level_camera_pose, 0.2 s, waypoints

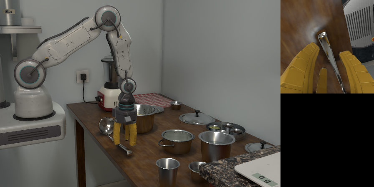R -57 500 1144, -3 100 -1, -93 -3 -37, 52. Camera 542, 0 25 97, 100 -1 0
R486625536497600499407497463052

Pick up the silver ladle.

R486630536495600498407495463051
